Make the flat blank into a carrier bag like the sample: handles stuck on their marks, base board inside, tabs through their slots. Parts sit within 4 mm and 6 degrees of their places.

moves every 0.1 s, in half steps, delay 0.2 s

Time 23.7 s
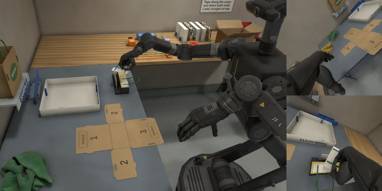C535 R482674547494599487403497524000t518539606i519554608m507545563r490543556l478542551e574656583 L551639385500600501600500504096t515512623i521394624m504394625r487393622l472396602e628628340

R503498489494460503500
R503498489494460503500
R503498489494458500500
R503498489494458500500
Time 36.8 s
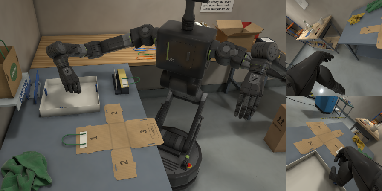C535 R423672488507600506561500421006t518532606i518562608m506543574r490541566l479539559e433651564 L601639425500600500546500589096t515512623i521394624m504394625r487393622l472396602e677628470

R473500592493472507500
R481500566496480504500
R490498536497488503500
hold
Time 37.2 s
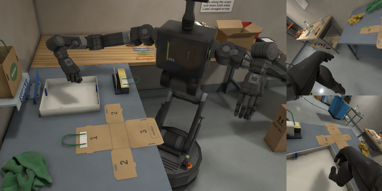C535 R416672508501600500577499436006t518532606i518562608m506543574r490541566l479539559e433646582 L601638425500600500546500589096t515512623i521394624m504394625r487393622l472396602e677628470

hold
R501500499
hold
hold
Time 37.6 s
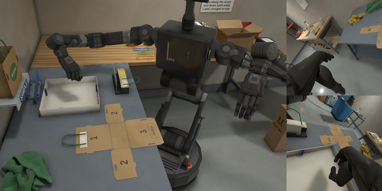C535 R415672511500600499579500439006t518532606i518562608m506543574r490541566l479539559e433644585 L601639425500600500546500589096t515512623i521394624m504394625r487393622l472396602e677628470

hold
hold
R501500499
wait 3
B500502497
B501509489
B502520477
B503531464
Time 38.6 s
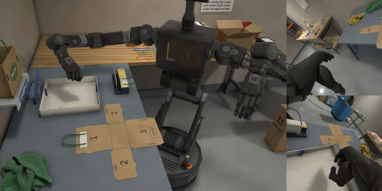C535 R416672512500600499579500438006t518532606i518562608m506543574r490541566l479539559e433645585 L601638425500600500546500589096t515512623i521394624m504394625r487393622l472396602e677628469

B504540452
B506548443
B508555434
B509560428
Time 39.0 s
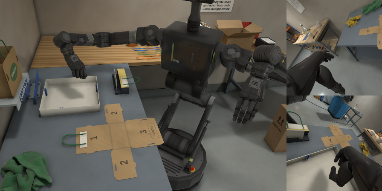C535 R422672520500600499572500431006t518532606i518562608m506543574r490541566l479539559e447645591 L598638415500600500554500584096t515512623i521394624m504394625r487393622l472396602e679628453

B509563424
B509565422
B510565421
B509563424
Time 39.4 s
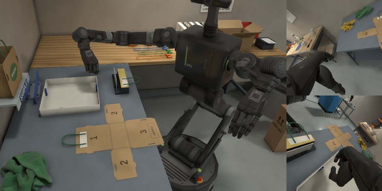C535 R439672534500600499557500418006t518532606i518562608m506543574r490541566l479539559e478645599 L590638396500600500571500571096t515512623i521394624m504394625r487393622l472396602e676628416

B509560428
B508556434
B507548442
B505541451
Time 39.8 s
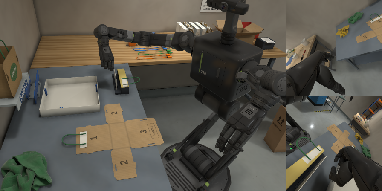C535 R461672546500600499536500407006t518532606i518562608m506543574r490541566l479539559e513645601 L576639377500600500585500553096t515512623i521394624m504394625r487393622l472396602e664628377

B503531462
B502521474
B501511487
hold
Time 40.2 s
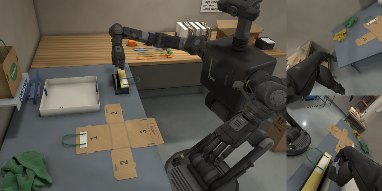C535 R475672550500600500522500402006t518532606i518562608m506543574r490541566l479539559e536645597 L564639366500600501592500540096t515512623i521394624m504394625r487393622l472396602e651628353

hold
hold
hold
hold
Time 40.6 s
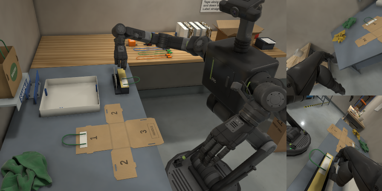C535 R477672552500600500520500402006t518532606i518562608m506543574r490541566l479539559e539645596 L562639366500600500593500538096t515512623i521394624m504394625r487393622l472396602e649628350

R501512499
R503530500
R504552502
R504566502
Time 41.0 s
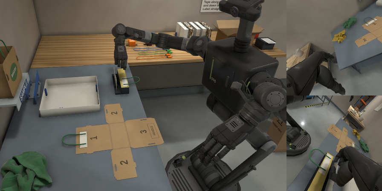C535 R478673551500600500520500402006t518532606i518562608m506543574r490541566l479539559e539645597 L562639365500600501593500538096t515512623i521394624m504394625r487393622l472396602e650628350

R504570502
R504562502
R503546500
R501530499
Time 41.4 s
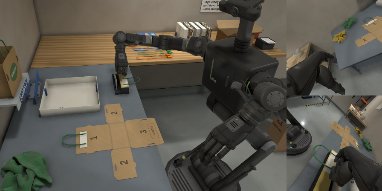C535 R478686552500600500520500402006t518532606i518562608m506543574r490541566l479539559e542648597 L562639366500600500593500538096t515512623i521394624m504394625r487393622l472396602e650628350

R501516499
R500504500501500499500
hold
hold
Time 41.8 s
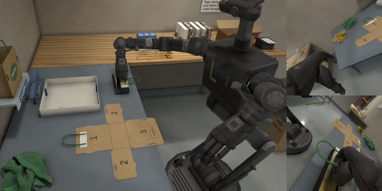C535 R479693552500600500520500402006t518532606i518562607m506543574r490541566l479539559e543650597 L562639366500600500593500538096t515512623i521394624m504394625r487393622l472396602e650628350

hold
Rt500505500i500495500
hold
hold
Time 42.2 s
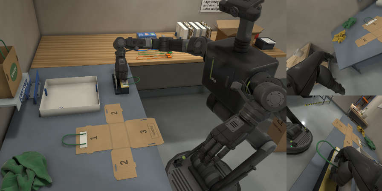C535 R479693552500600500520500402006t518532606i518562608m506543574r490541566l479539559e542650597 L562639366500600500593500538096t515512623i521394624m504394625r487393622l472396602e650628350

Ri501495500
Rt500501500i501495500
Rt500501500
Rt500502500i500496500
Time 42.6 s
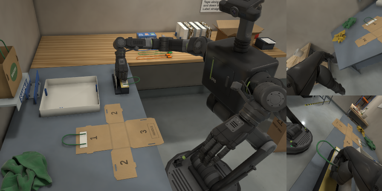C535 R479693552500600500520500402000t518537607i519556608m506543574r490541566l479539559e542650597 L562639366500600500593500538096t515512623i521394624m504394625r487393622l472396602e650628350

R501500499t500498500i499500500
Rt500501499i500498499m500500499
Rt501502498i501497498m500500497r500500497l500500498
Rt501504498i501496498l501500497
Rm500500497
Rt500505498i500495498m500500497r500500497l501501498
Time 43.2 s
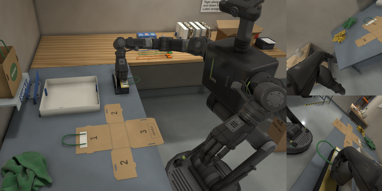C535 R479693552500600500520500402000t518537606i519553607m506543573r490541565l478539559e542650597 L562639366500600500593500538096t515512623i521394624m504394625r487393622l472396602e650628350

Rm500500497l500500498
Rt500506497i501494497m500500497r500500497l500500498
R500498500m500500497r500500497l500500498
R500484500
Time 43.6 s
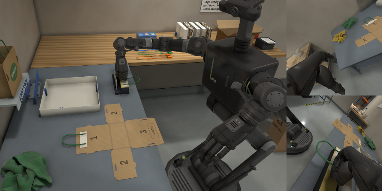C535 R479693552500600500520500402000t518537606i519552608m506543569r490541561l479540556e542650597 L562639366500600500593500538096t515512623i521394624m504394625r487393622l472396602e650628350

R500468500m500500497r500501497l500501498
R500456500
R500456500
R500470500m500501498r499501499l500501499
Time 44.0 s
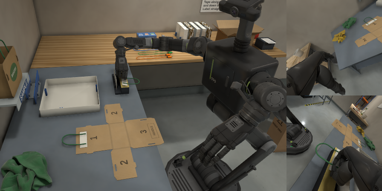C535 R479690552500600500520500402000t518537606i519552608m506543566r491541559l479540553e542649597 L562639366500600500593500538096t515512623i521394624m504394625r487393622l472396602e650628350

R500486500
hold
Rm500501499r500501499l500501499
hold
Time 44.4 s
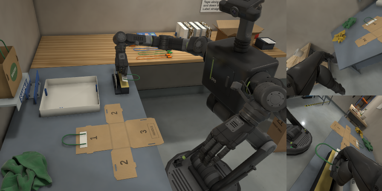C535 R479684552500600500520500402000t517537606i519552608m507544564r490542557l478541552e542647598 L562639366500600500593500538096t515512623i521394624m504394625r487393622l472396602e650628350

Lm500501500
Li498500500m500515500r500508501l500501501
Li496500500m500547485r500538496l502520507
Li495500499m501556465r502563471l505552499
Lm502543453r502555450l507563471
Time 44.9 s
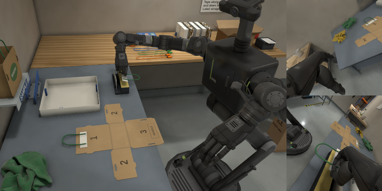C535 R479684552500600500520500402000t517537606i519552608m507545563r490543556l478542551e542647598 L562639366500600500593500538096t515512623i520394624m504403625r488398622l472397603e650628350

Lm502519463r502528451l505543452
Lm501505482r501505472l502514460
Li499500500m501501494l500500484
Lr500499497l501500498
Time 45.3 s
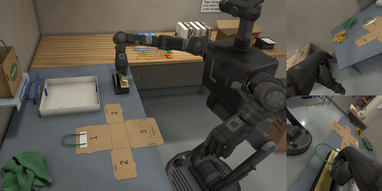C535 R479684552500600500520500402000t517537606i519552608m507545563r490543556l478542551e542647598 L562639366500600500593500538072t515512623i516395623m506456577r489460572l479463570e650628350

Lr500500498l501500498
R500494497 L497502503500502500500t500492501i500510502l500499497
R505482487 L484508518500510500500t500487501i500516501l500499497
R510466472 L469518534500518500500t500485500i500517496
R515450448 L451528550500528500500t500488495i500514489
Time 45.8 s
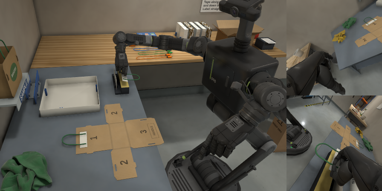C535 R479684552500600500520500402000t517537606i519552608m507545563r490543556l478542551e542647598 L562639366500600500593500537069t515511623i515397624m507456574r490460566l479461561e649628350

R518446424500500497500 L441534559500534500500t500488488i501512483
R515464403502498493500 L434538568500540500500t500488484i501510488
R514484390501498489500 L433540569500540500500t501490487i502510493
R515498386501498489500 L433540569500540500500t501489493i500503499
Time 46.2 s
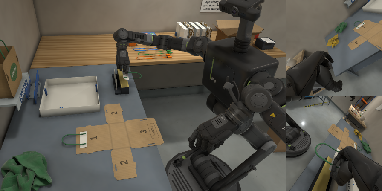C535 R482676543501600500520500402000t517537606i519552608m507545563r490543556l478542551e539647596 L553644375500600500598500521040t515492620i515419614m507456574r490460566l479461560e636638349

R524498386501498489500 L431538570501540501500t501491497i500505499
R531498388502498490500e462522446 L434538570501540501500t500498499i500505499
R539498391502498490500 L436538569501538501500t500494498i502511496m500500497r500499498l500500498
R546498396499498490500 L436536569500538500500t500499500i500501500m499500500r500500501l501500500
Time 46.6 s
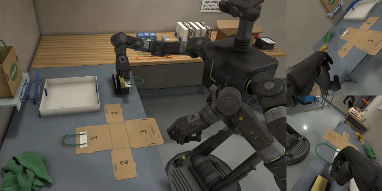C535 R485674520508600502522500402000t517537606i519552608m507545563r490543556l478542551e530654584 L539652389501600500600499492022t516479607i516427608m507456574r490460566l479461560e618647351

R553498398499498490500 L436536569499538501500r500500501
R559498401499500490500t501505498i502494495 L437538571500540503500m500500502l500500501
R563498405500500492500 L437538571501540501500
R571498409502498490500 L436536569501540501500
